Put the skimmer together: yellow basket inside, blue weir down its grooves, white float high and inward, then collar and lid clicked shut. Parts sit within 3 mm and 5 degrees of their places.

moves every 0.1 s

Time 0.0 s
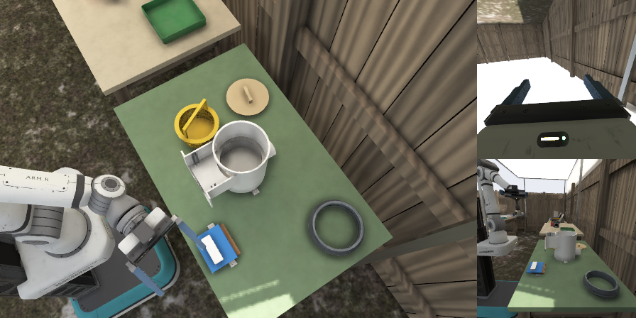C569 R471686261574507433567502575110e343644298

R500500500500500500460
R493507502504501500460
R483518506510502499460
R478525513514502499460
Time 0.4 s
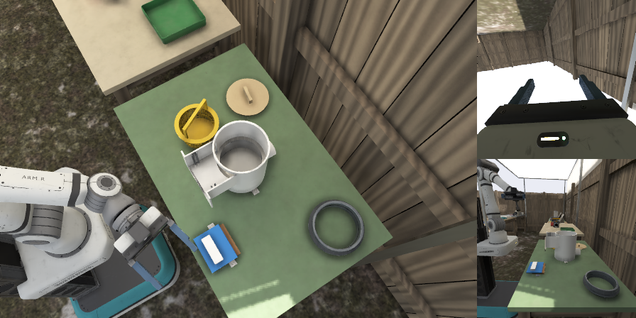C569 R466691263573513433568494573087e341644297

R479529521517502499460
R484530528519501499462
R488529533519500500500
R492528538519499501500
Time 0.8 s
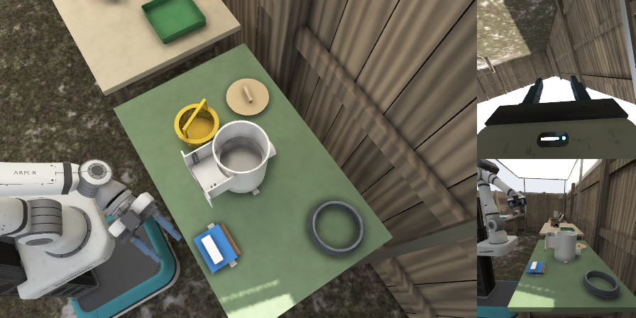C569 R460704276573530439568474568051e336645293

R496527542519499502500
R500527546519500503500
R502526550519501504500
R503526551518502505500
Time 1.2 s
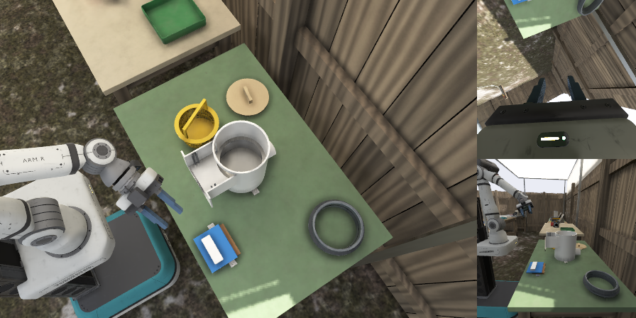C569 R459714294572547448570460560044e343644290

R502526551518503506500
R502526552518505507500
R502525552517506507500
R502525551516507507500
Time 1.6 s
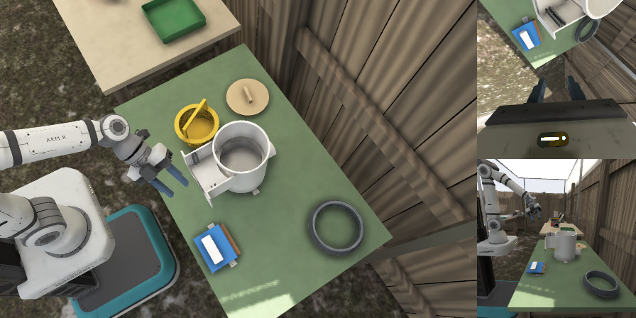C569 R460727319562567459578453541044e356642295

R502524549515509508500
R502523548515510508500
R501523548514510508500
R500523547513511508500
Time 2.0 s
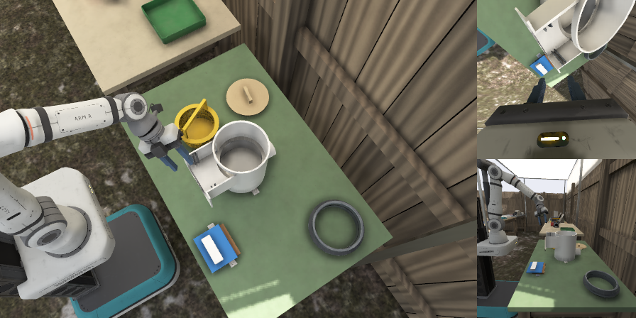C569 R460737340547582467588457518044e369643306

R501522546513512508500
R502522545513512508500
R501521544513513508500
R500521544512513508500
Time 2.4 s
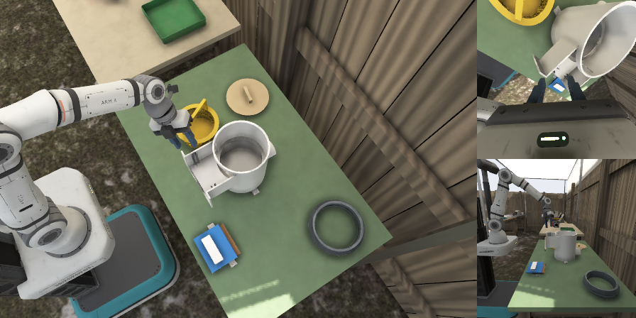C569 R460746360531592476594467493044e381647318

R500520544511513508500
R500520543511513508500
R500519543511513508500
R500519543511513508500
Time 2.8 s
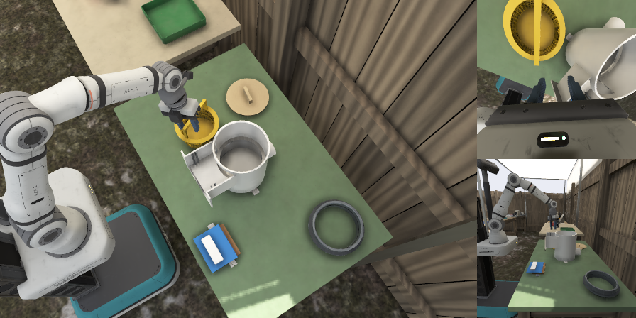C569 R460754379515598486594482470044e391653329

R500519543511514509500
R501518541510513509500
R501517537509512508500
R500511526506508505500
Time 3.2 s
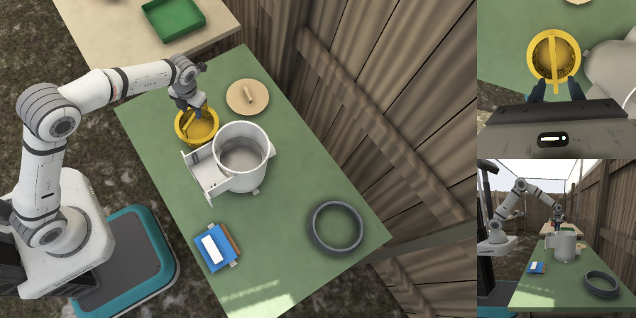C569 R460761395502600497588497453044e400660338

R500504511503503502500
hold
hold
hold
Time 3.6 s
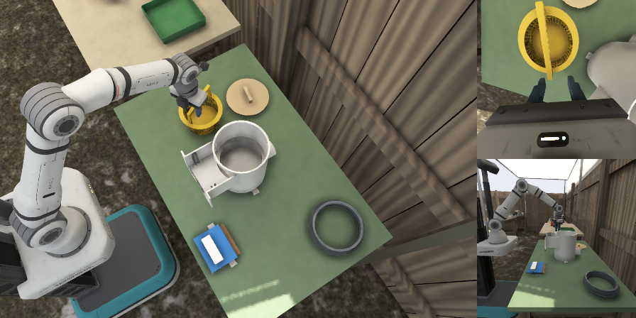C569 R460763398500600500587500451044e402662340

hold
hold
hold
R503500513
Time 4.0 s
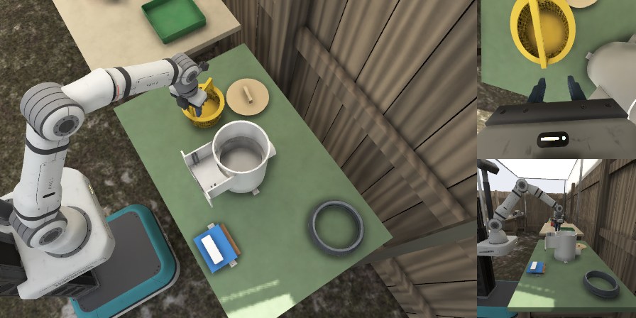C569 R460762398500600500587500451044e402662340

R506500526500501500500
R507502535
R507501536
R506500530
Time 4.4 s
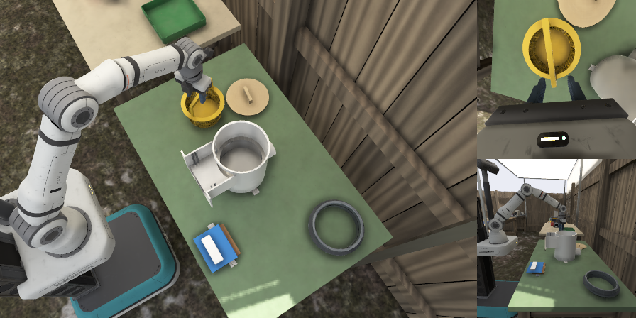C569 R463763411500600500587500450044e405669348

R505500522
R503499511
hold
R499500500
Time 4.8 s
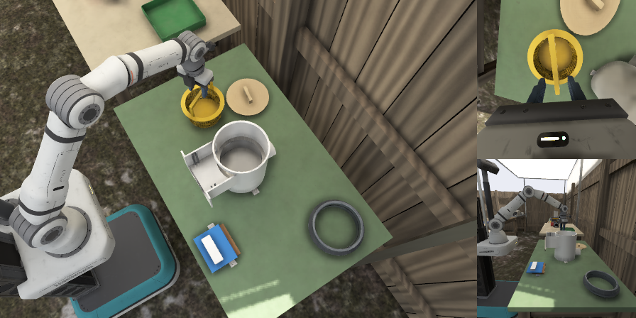C569 R464763417500600500587500450044e407672352

R499500500
R500501501
R503508506
R505516510
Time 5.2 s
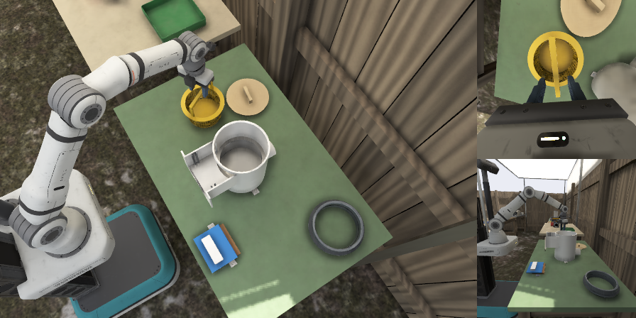C569 R465765419500600500587500450044e407673353

R504520510
R502519506
R501516503
R500514501
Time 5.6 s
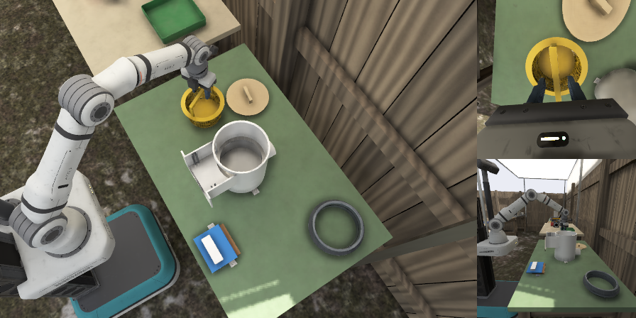C569 R466772421500600500587500450044e410678356

R500508500
hold
hold
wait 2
R500500500500499500460
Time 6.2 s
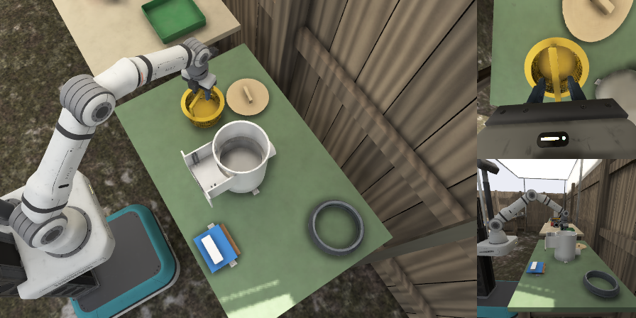C569 R466774421500600500587500450044e410679357

R500500500500499500460
R500500500500500500460
R500500499500501500465
hold
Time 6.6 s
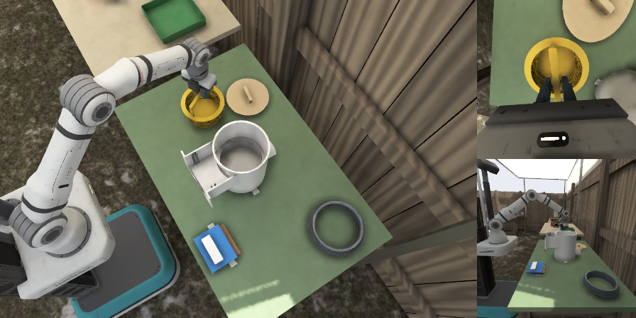C569 R466774421500600500587500451021e410679357

hold
R499499500
hold
R500490500500499500500
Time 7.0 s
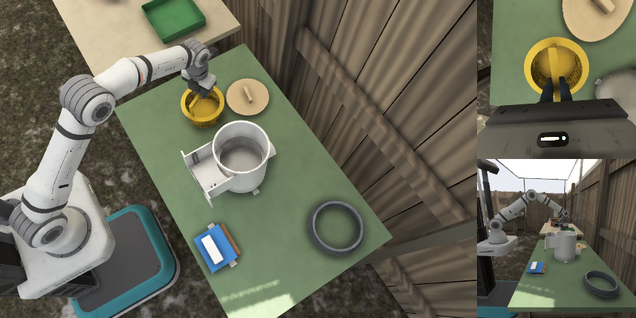C569 R466774421500600500587500450012e410679357

R501475500
R503461497501498500500
R504453492500495500500
R507450487500491500500
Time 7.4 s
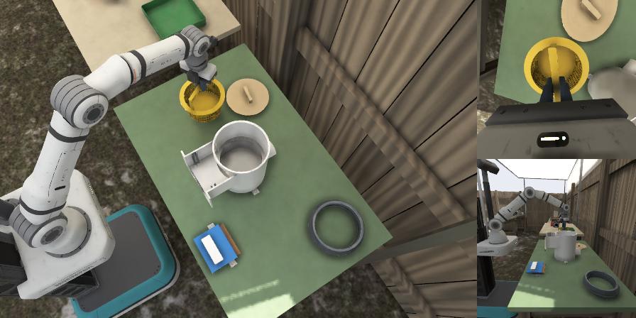C569 R467757419500600500590500456012e408674353

R510452483500488500500
R512454479500486501500
R513455478500484501500
R514456478500484500500
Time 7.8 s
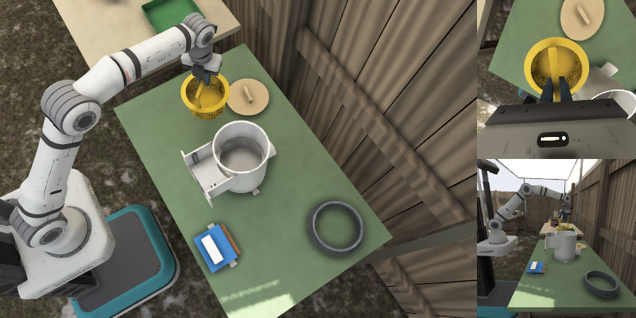C569 R473737410499600500597501477012e407668346

R513456477500484500500
R514457475500484500500
R516460472501483500500
R518465469501483500500
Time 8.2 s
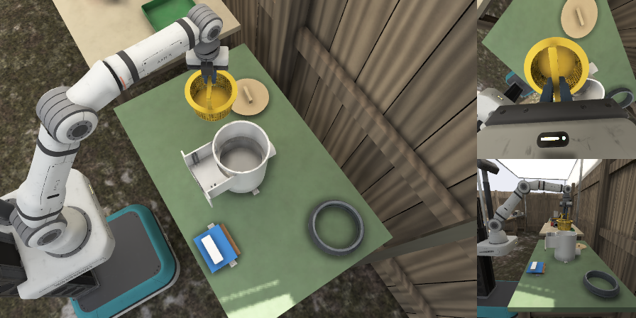C569 R479719398500600501600500502012e408665339

R520470466500483500500
R521478463500482500500
R523486460500482500500
R524493457500483500500
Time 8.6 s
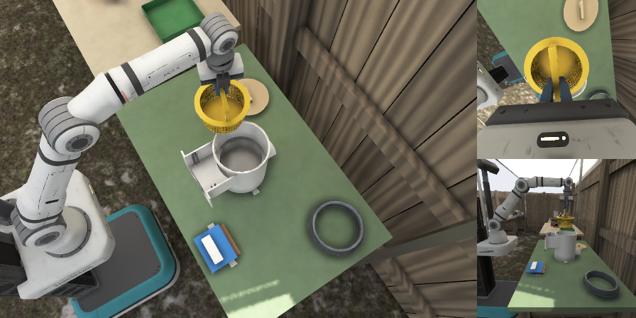C569 R487711384500600501597500525012e411663332

R525500456500483500500
R524507457500484501500
R522513460500486500500
R516521469500489500500
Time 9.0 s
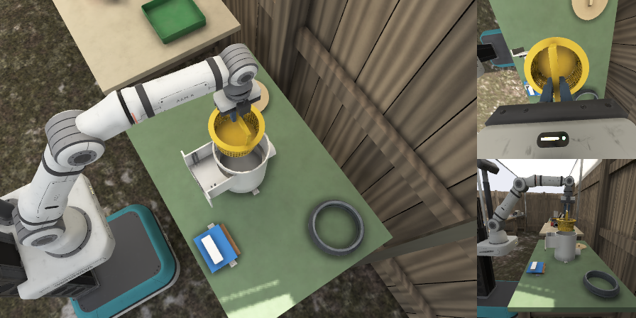C569 R499715363500600501587500549012e415663325

R509528481500494500500
R504532492500497500500
R501532498
R499530500
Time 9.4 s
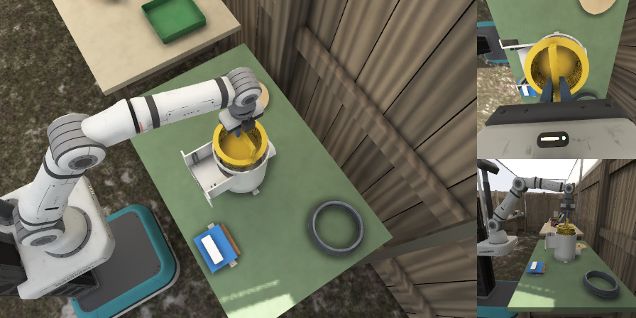C569 R501729360499600500585500553012e416664323

R499527500
R499519500
hold
hold
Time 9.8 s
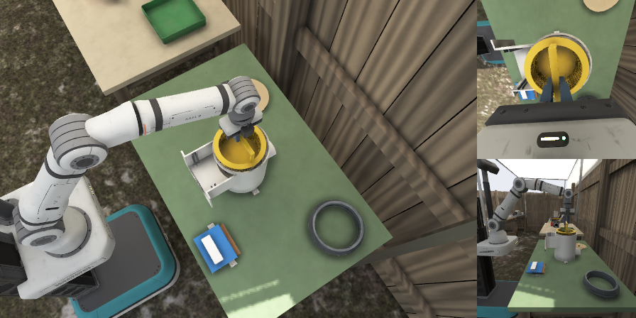C569 R500735360500600500585500553012e417664323

R500499500
hold
R501505501
R504515503499499499500
R505526503
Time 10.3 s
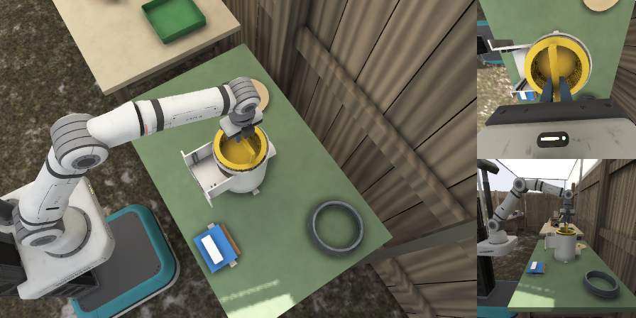C569 R501738361500600500585500553012e418665324

R502534502499500500500
R499538500
R499539500
R500536500
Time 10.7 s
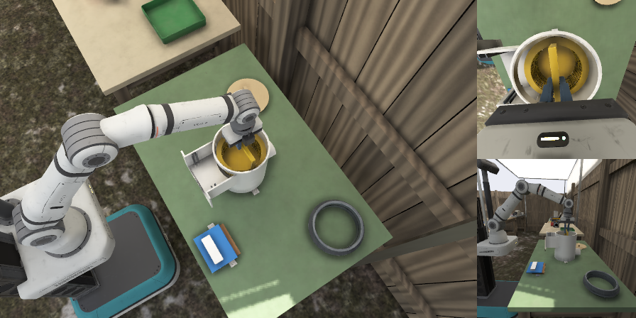C569 R502755361500600499585500553012e421668326

R500533499
R499526499
R499518499
R499510500
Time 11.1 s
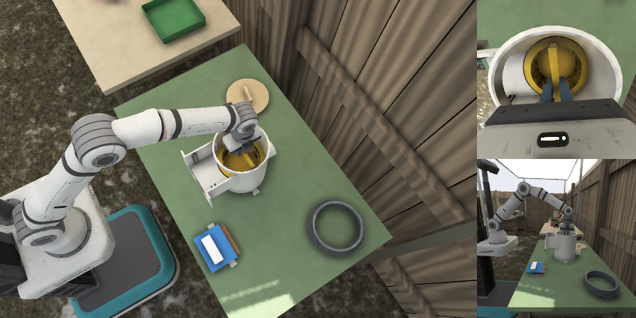C569 R502766361500600499585500553012e424671327

hold
hold
hold
R499501500500499501540
R500500500500499501540
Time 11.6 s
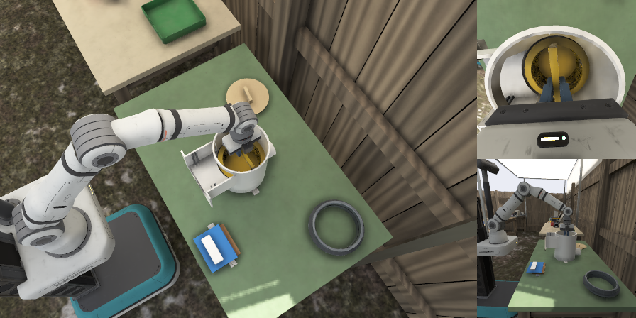C569 R502767361501600499585499553012e424671327

R500500500500500501540
R500499500500500501540
R499496500500500501540
R499492500500500500540
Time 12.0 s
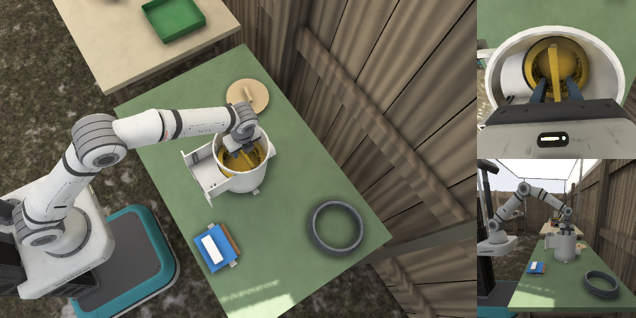C569 R502767361500600499584500554043e424671327

R500481500500501499540
R500469499500501499540
R499457498499501498540
R495454495499503497540
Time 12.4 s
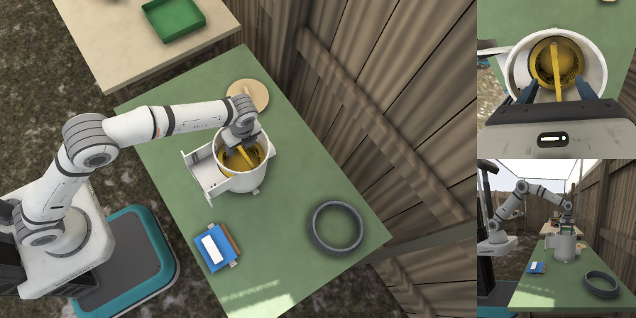C569 R502754361502600498585499552079e420667325

R486467488498506492500
R478485479498509488500
R473495476499510485500
R473499475500510484500
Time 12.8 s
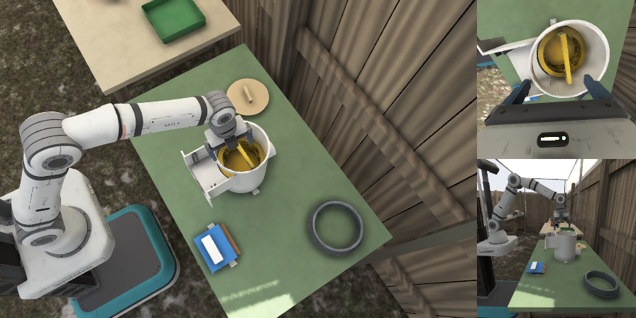C569 R494745353518598496590485542110e404655319

R476503474502510484500
R480506473504510485500
R484510471506509486500
R487513471508509487500
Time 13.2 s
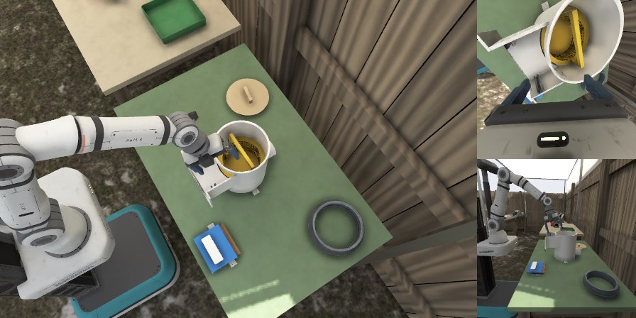C569 R485747343537593496589465529110e388647311

R488516472510510488500
R490518473512510490500
R492521474513510492500
R493522474514510494500
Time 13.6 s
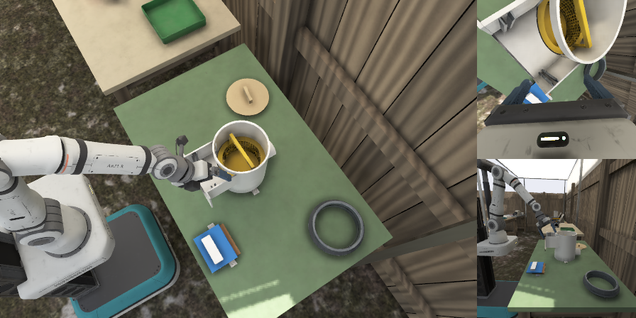C569 R480756329554584506584446505110e382645305

R495522474515510495500
R497522474515510496500
R499522475515511497500
R500521476515511498500
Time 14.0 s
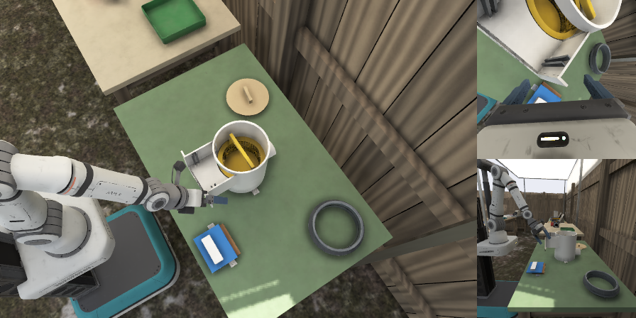C569 R479766318561578515579443480110e387646302

R500520477516510498500
R500519478516510499500
R500518480516510500500
R499517481516509500500
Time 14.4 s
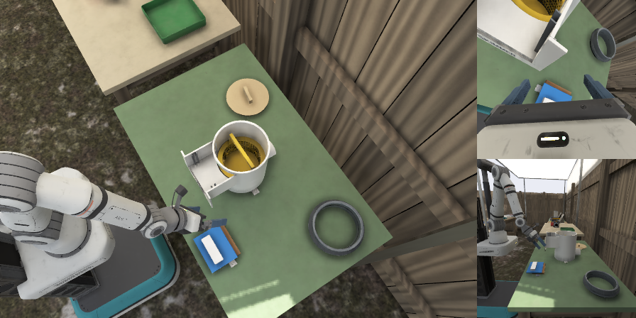C569 R479773309564573523574448458110e398650296

R500516481516509500500
R500516482516509501500
R500515483516509501500
R500514483517509501500
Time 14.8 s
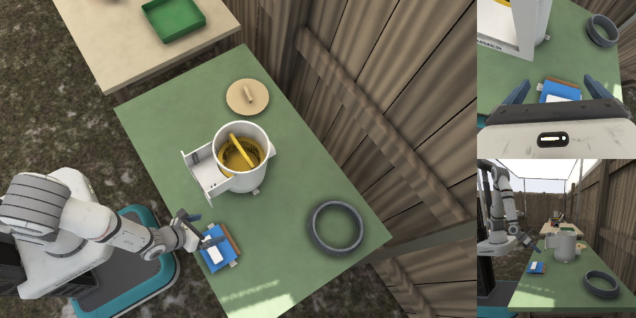C569 R479781300568566533567464435110e408655288

R500514484517508501500
R500514485517508500500
R500513485517508500500
R500512485517507501500
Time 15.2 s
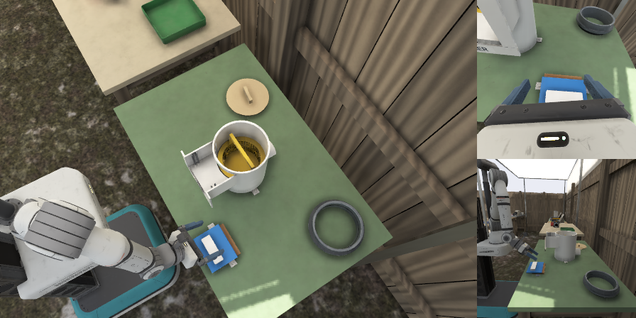C569 R479787294571558540559481422110e418664277

R500511486516506500500
R500510488513505500500
R500505493508503500500
R500501498
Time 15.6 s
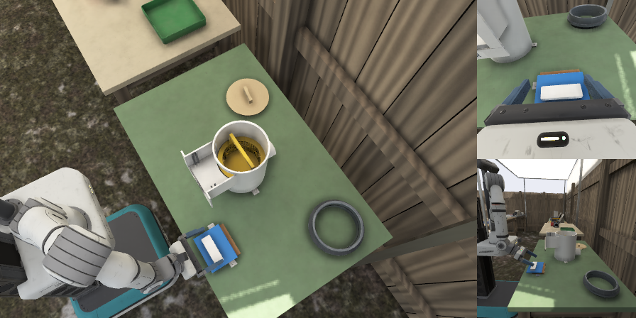C569 R479791288575549546552500415110e423671267

hold
hold
R501508496500498500500
R501515492500496500500
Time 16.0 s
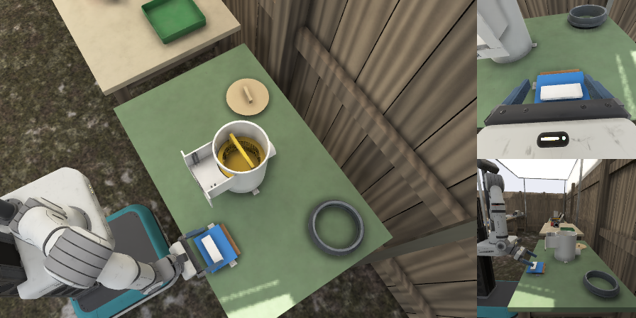C569 R479793288574548547553500415110e424672266

R502517493500496500500
R501515497
R500509499
hold
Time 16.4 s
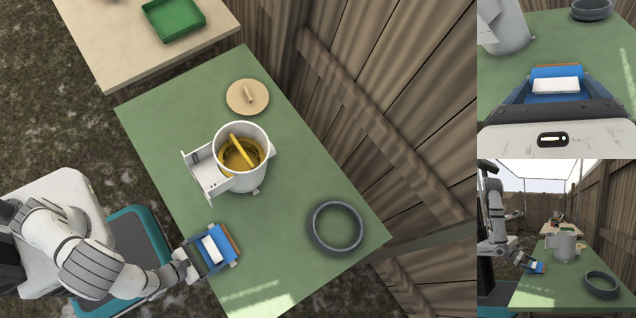C569 R479799286572548549556500417110e427678262

hold
hold
R500500500500500501472
hold
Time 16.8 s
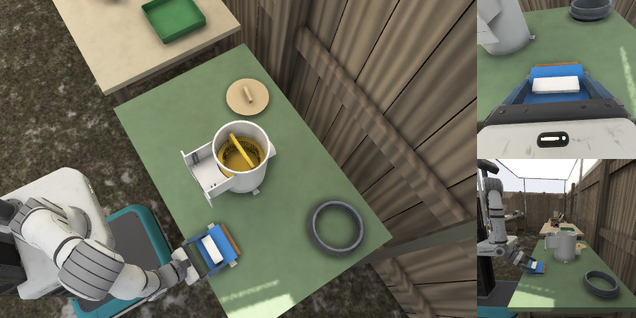C569 R479799285572549549556500417110e427678262

hold
hold
hold
hold
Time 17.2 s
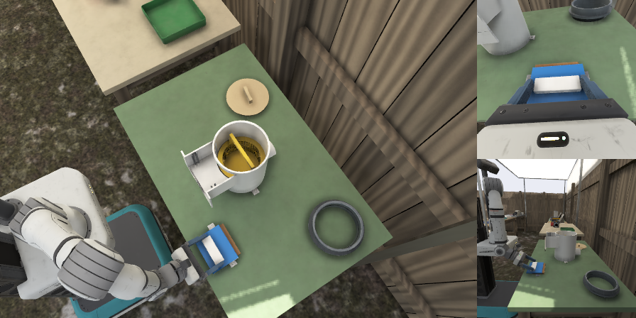C569 R479799285572549549556500417095e427678262

R500497501499500500500
R499483501497500500500
R498469502494500501500
R495465504489500503500
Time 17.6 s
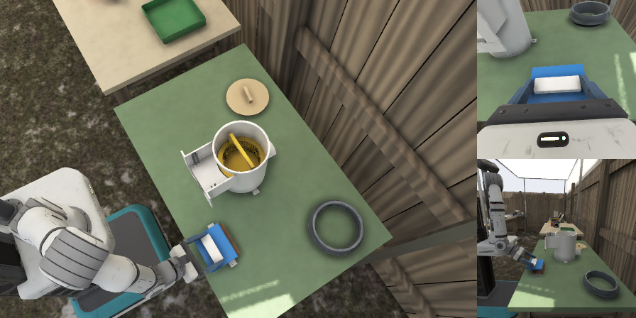C569 R479790286571553546556496417095e422670266

R493469507485501505500
R493472508483501505500
R493474508482501505500
R492473507482501505500
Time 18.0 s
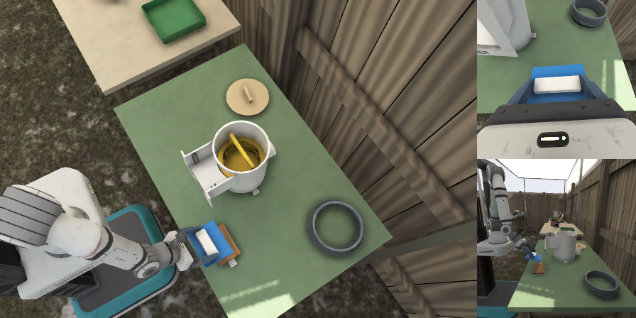C569 R476778290567568528556479420095e404654283

R492471508482502505500
R491468509481503504500
R490464510482503505500
R489461512484504506500
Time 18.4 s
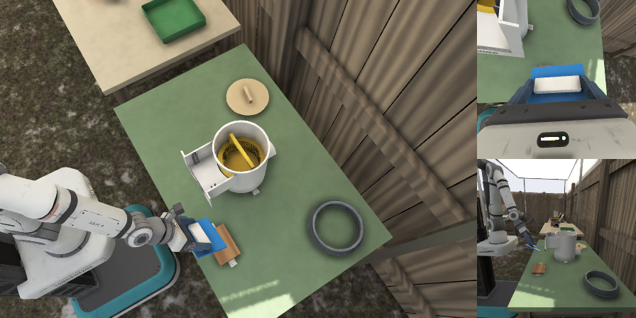C569 R472765294563577509554464424095e381645295

R491460513485506507500
R494462514486507509500
R496466516488508511500
R498470519491508514500
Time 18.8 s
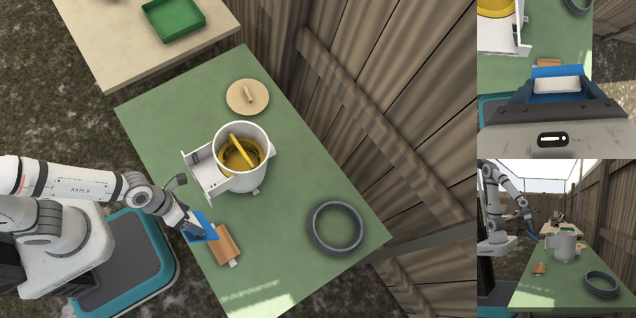C569 R468747302550585484552456427095e365643299

R499473522493508515500
R500479524495507516500
R502483525497507517500
R504486526498507518500
